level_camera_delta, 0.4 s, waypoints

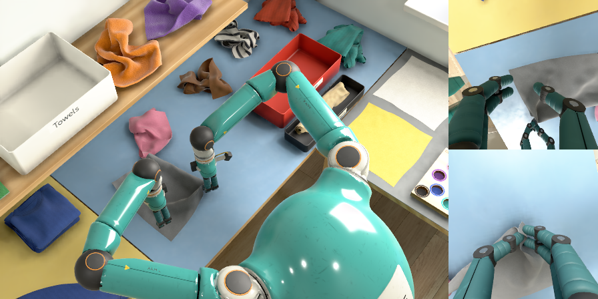R -110 1572 960, 1 100 -4, 36 -4 -93, 0, tips 0 -7 144, 12 7 146, -12 7 145. L -251 1499 817, -1 100 1, -52 -1 85, 33, tips 0 25 146, 12 -25 147, -12 -24 147. Base. Camera 1614, -3 82 57, 100 4 0

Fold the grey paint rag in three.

R500500500500499500501t500507497i500495498m500495498 L506527501499484499502t500501500i500499500m500499500 B500500500
